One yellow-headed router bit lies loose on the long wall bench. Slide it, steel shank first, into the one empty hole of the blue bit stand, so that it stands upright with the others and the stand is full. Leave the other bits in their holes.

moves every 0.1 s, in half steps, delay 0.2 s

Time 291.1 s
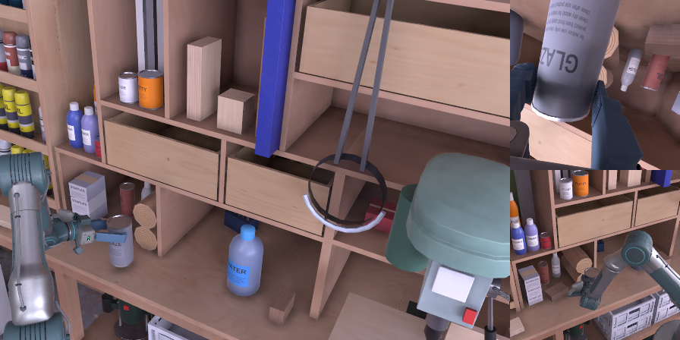C530 R401763595570526566431500573084e369663508

R587494481
R587494481
R587494481
R587494481
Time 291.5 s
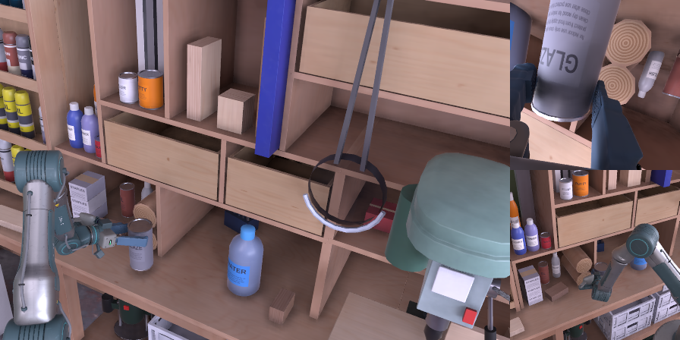C530 R419763592570526566431500573084e379661509

R587494481
R587496481
R586494482
R585494484
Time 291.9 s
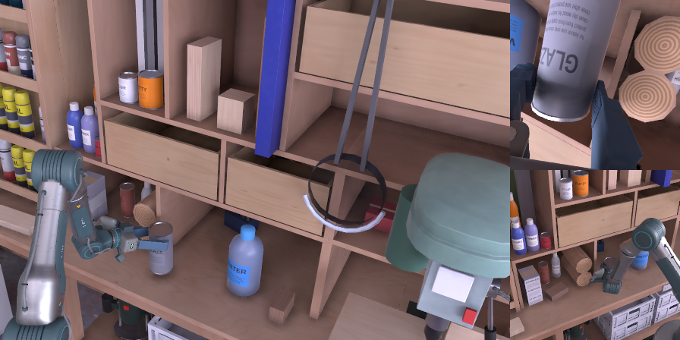C530 R437763589570526566431500573084e391659508

R582496489
R579498497
R574498506
R570498512
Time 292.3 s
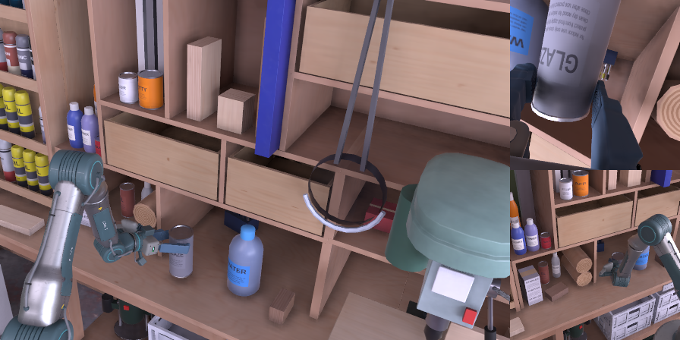C530 R454764587570526566431500573084e402659508

R564498518499500497500
R558498524
R552498527
R547498531
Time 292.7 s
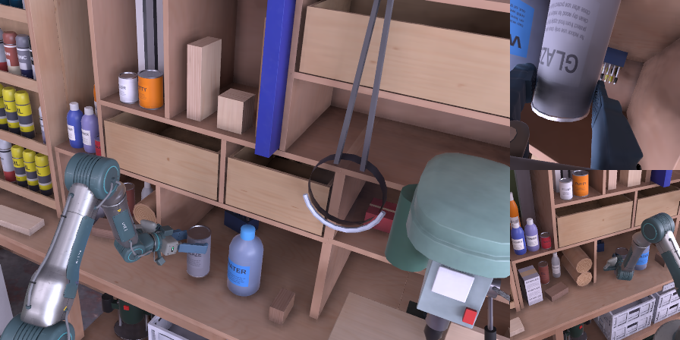C530 R469765591570526566431500573084e411661508

R542498531
R541498532
R538498533
R538498533
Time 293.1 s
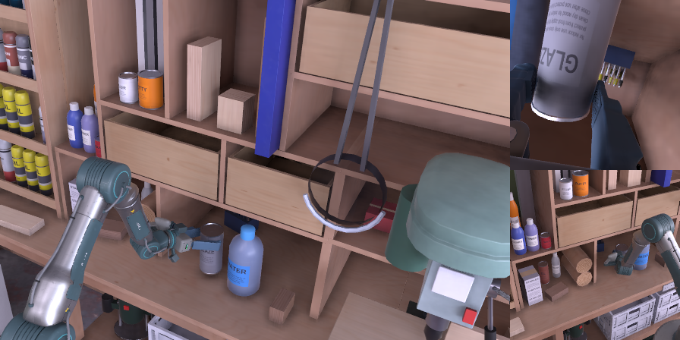C530 R479766597570526566431500573084e417665511

R539498531
R541498532
R539502531
R532506524
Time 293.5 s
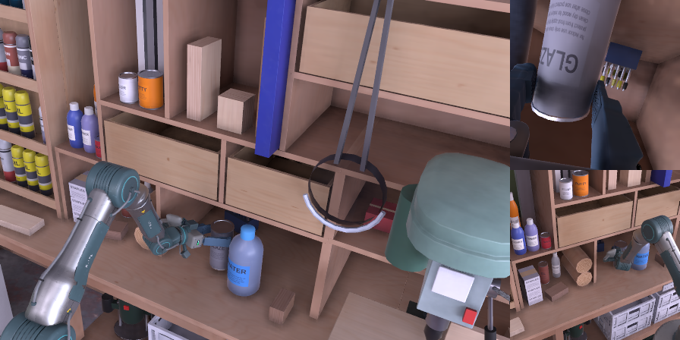C530 R487767605570526566431500573084e422670513

R520510517
R510504506
hold
hold
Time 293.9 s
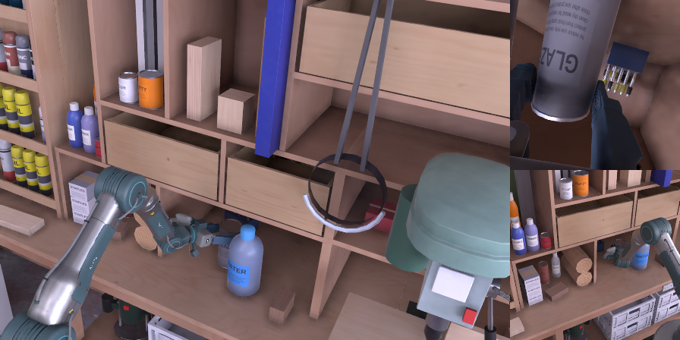C530 R494770610570526566431500573084e426675516

hold
hold
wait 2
R495492497
hold
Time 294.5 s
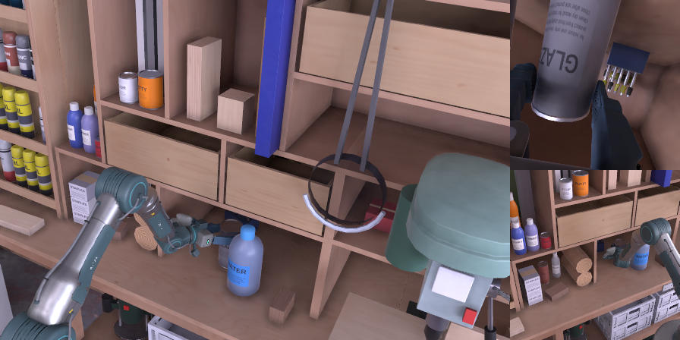C530 R494770610570526566431500573084e426675516

hold
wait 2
R499496497
hold
R498498496
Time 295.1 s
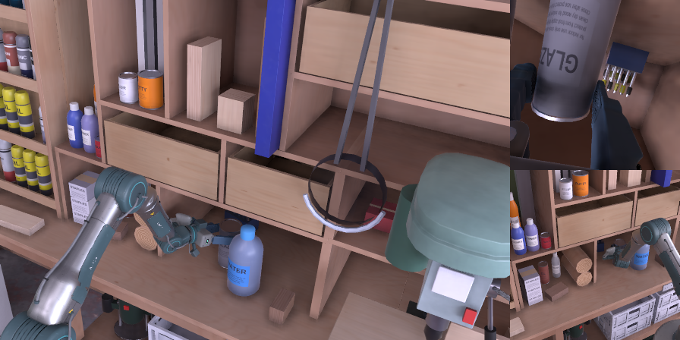C530 R494770610570526566431500573084e426675516

R499498494
R499500494
R499500497
R499502497
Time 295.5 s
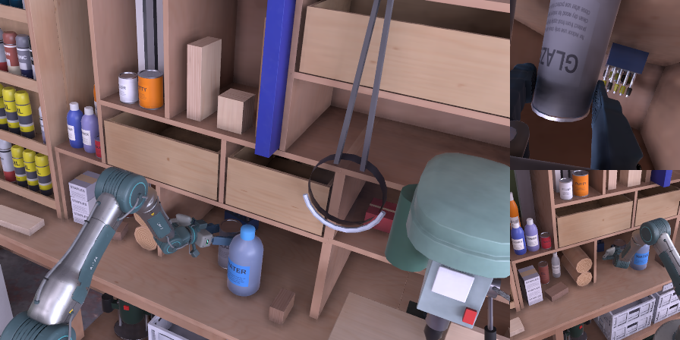C530 R494770610570526566431500573084e426676516

R499494497
hold
hold
hold
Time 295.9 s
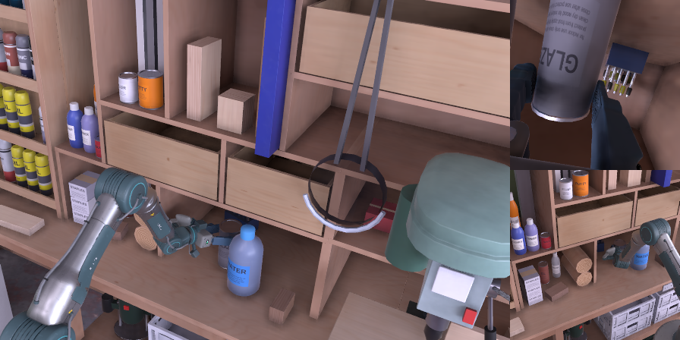C530 R494770610570526566431500573084e426676516

hold
hold
R499496497500500500510
hold
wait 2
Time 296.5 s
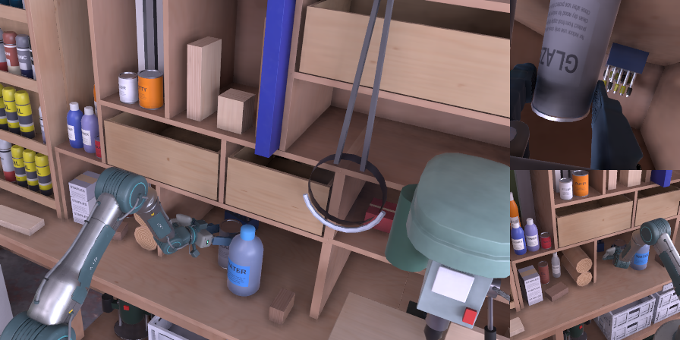C530 R494770610570526566431499573084e426676516

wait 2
R497498498
R494496499
R486494492
R473494479
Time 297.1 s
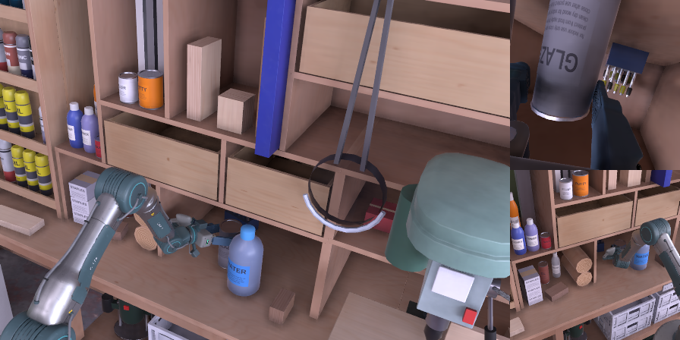C530 R493770610570526566431500573090e426676516

R457492462
R440490449501500498500
R432486435497500501500
R430484422490500508500
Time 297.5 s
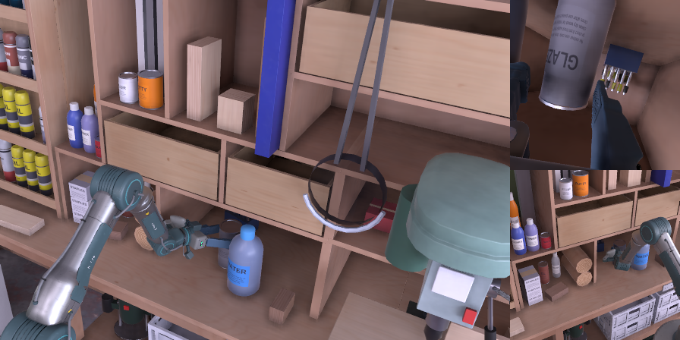C530 R487770605570526566431500573090e424673515

R431482418483500516500
R425482419481502519500
R426482429482502517500
R434486439485500517500
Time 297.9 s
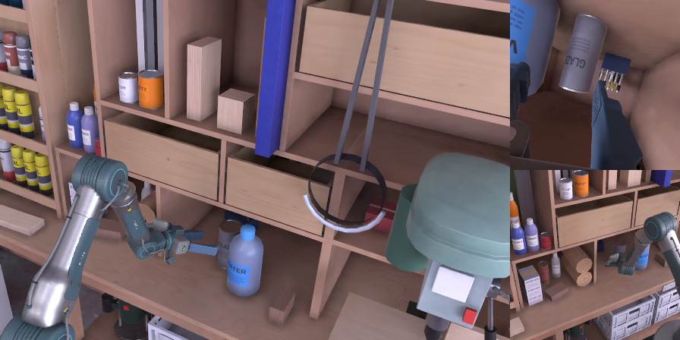C530 R473767590568535564431501573090e416662508

R448488451489500514500
R462492463491500511500
R476494478
R490496489
